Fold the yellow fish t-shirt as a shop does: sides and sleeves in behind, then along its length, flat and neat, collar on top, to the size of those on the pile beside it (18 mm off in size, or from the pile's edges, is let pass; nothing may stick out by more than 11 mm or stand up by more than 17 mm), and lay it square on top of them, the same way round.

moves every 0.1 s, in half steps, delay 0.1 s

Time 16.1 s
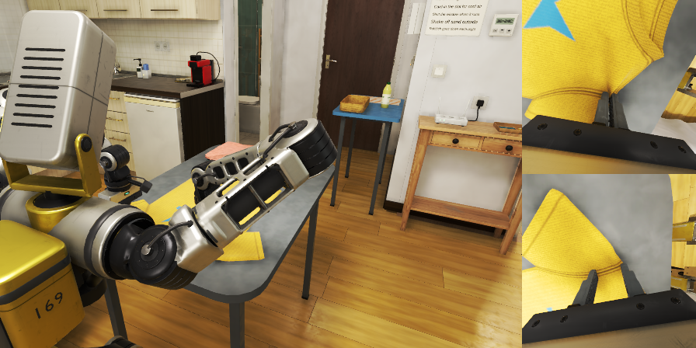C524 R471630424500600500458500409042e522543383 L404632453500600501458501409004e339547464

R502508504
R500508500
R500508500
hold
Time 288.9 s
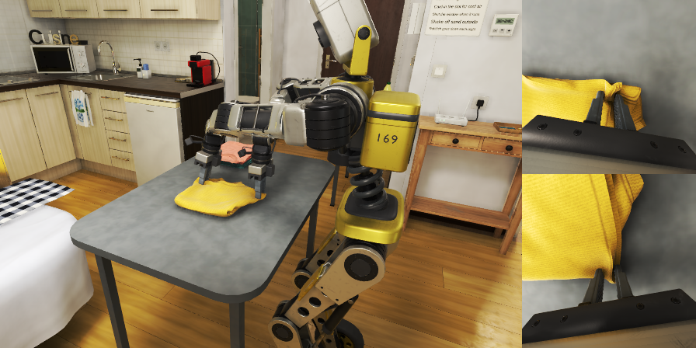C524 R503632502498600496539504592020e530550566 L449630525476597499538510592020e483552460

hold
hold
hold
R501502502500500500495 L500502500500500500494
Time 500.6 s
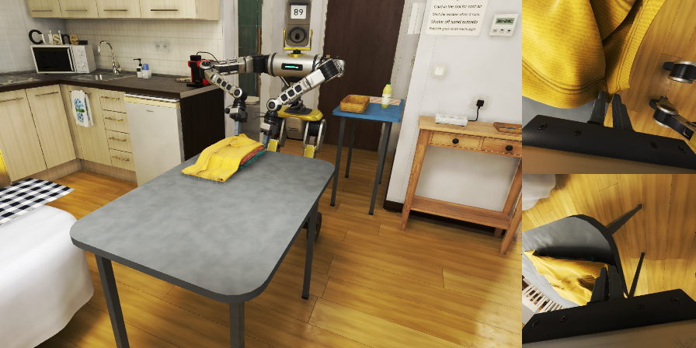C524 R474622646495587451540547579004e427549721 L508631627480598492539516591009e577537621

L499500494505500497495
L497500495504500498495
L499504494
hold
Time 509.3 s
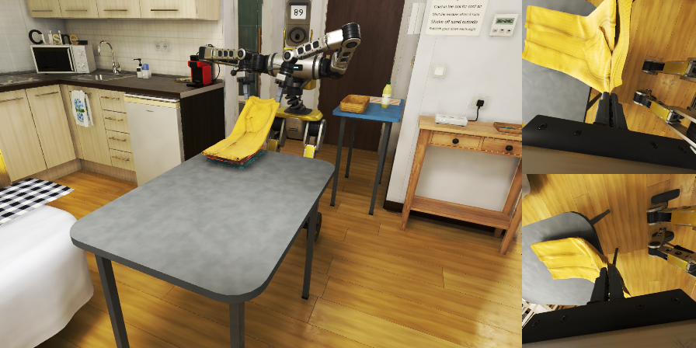C524 R486578664508597475543519588004e427529725 L525578652476597490540519590003e599500629

R506496508506500499500e501488497 L508496512505500497500
R505496509505498497500 L505496511505502497500
R504496507 L504496507
R502498504502500499500 L502498504502500499500
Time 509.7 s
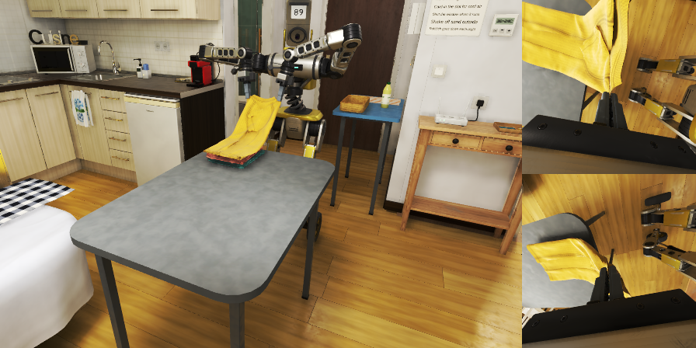C524 R487577666509597478543516589004e427527725 L526577654478597493541516590003e600501629

hold
hold
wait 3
R499500503 L498500501
R496500506 L496500505
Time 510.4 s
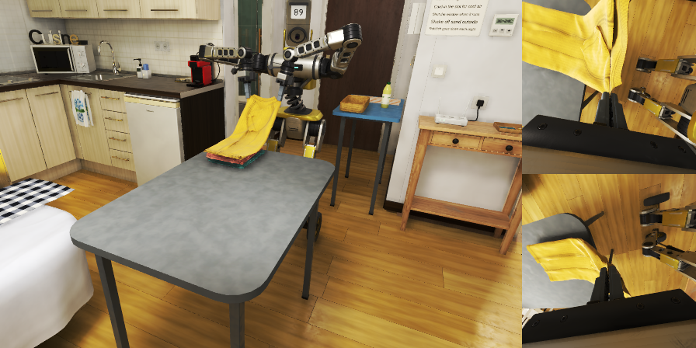C524 R487577666509597479543515589004e427527725 L526577655478597493541515590003e600501629

R496502509 L494502505
R496502509502500499500 L492502506502500499500
R495504507 L494504505
R494504505 L493504504
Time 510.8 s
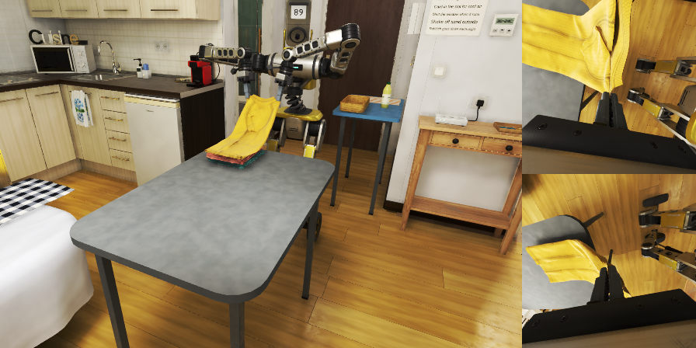C524 R486577668509597480543514589004e427528727 L524577656479597494541514590003e598501629

R495506507502500499500 L495506503502500499500
R496510505 L496510502504500500500
R496518500504500498500 L498518501504500500500
R496526497505500497500 L496526497504500498500
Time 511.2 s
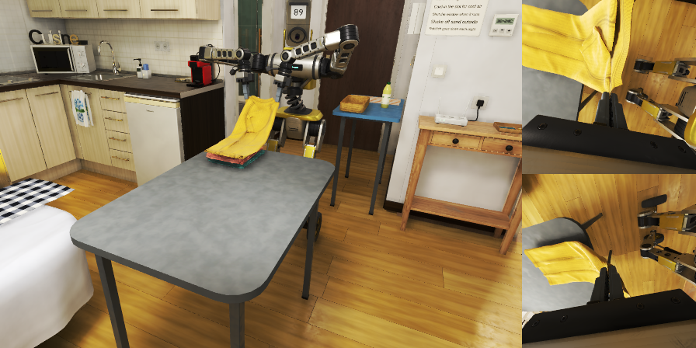C524 R485580669510598481543513589004e426530728 L524580656479598496541512590003e596502628

R495536496505500497500 L493534495504500498500e483514493
R495542494504498498500 L492540493504502498500e484520490
R495544494504498498500 L493542490505502497500e486522489
R494542492505500497500 L495542489505500497500
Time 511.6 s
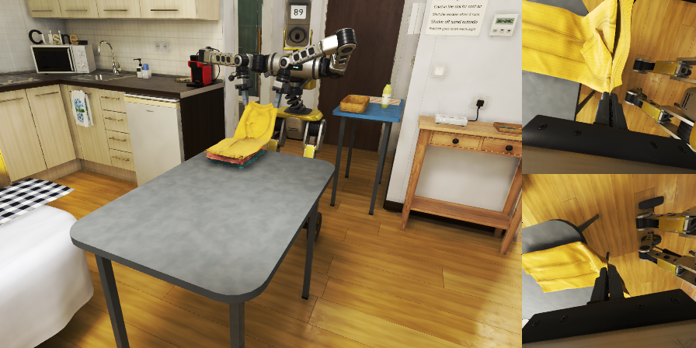C524 R484589668512598485543509590004e426533727 L522588655481598500542508590003e593507626

R493538490505500497500 L492536488504500498500
R494532488505500497500 L493532486505500497500
R493528486505500497500 L491528482506500499500
R493528486505500497500 L490526480506500499500
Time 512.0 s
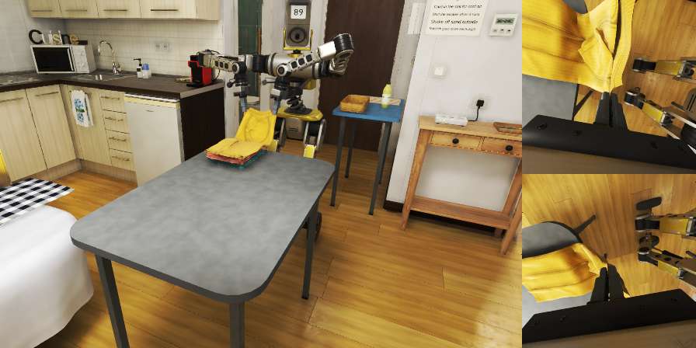C524 R482596665514598489543504590004e426536724 L520596652482598503542504591003e590512624

R492526484504500498500 L490524480505500497500
R491524482504500498500 L491522478505500497500
R491520482504500498500 L491518478504500498500
R494518483506498499500 L491518478504500498500
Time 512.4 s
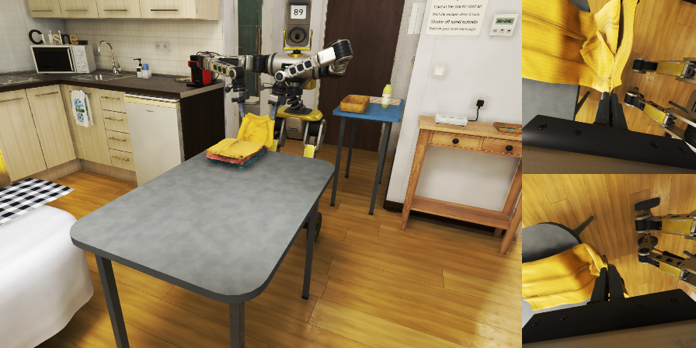C524 R481601662516598492543500590004e426538721 L518600647484598507542500591003e589517622

R494516483 L492516479504502498500
R494514483504500498500 L493514481504502498500
R494512488 L494510483504500498500
R495510489502500499500 L493508486
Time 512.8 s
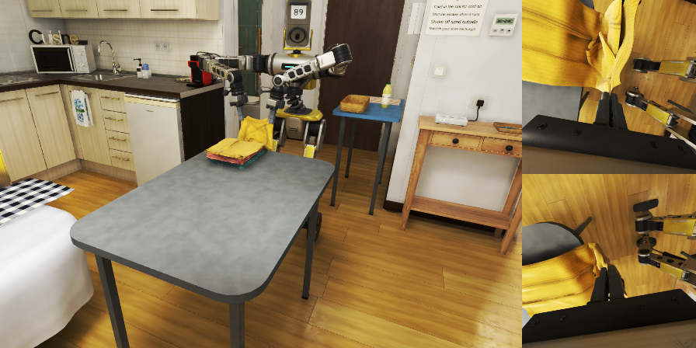C524 R479605658517598495542497591004e427539718 L516604642486598510543497590003e589521621

hold
hold
L500500500
hold
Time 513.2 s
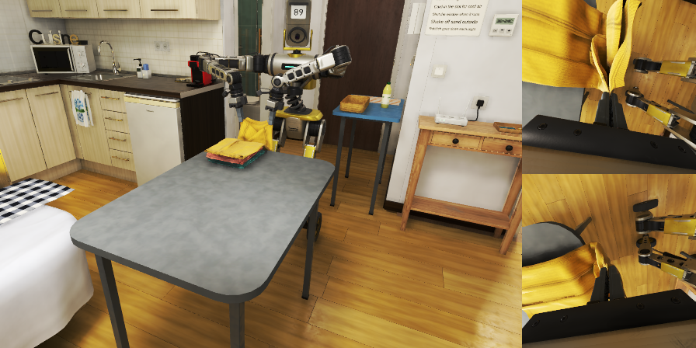C524 R479605657517598496542497591004e427540717 L516604642486598510543497590003e588522621

hold
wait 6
B503500500
B513500500
B527500500
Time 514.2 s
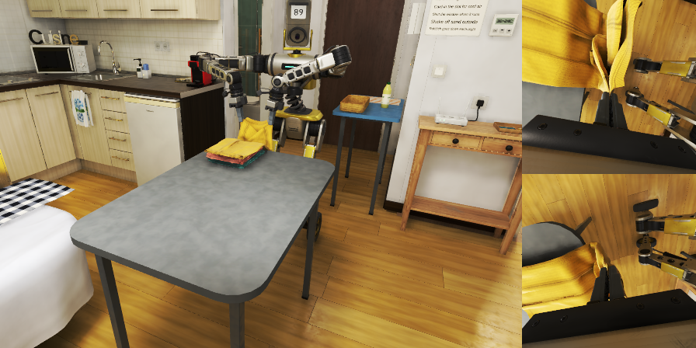C524 R479605657517598495542497591004e426540715 L515604641486598510543497590003e587522619

B541500500
B551500500
B557500500
B560500501
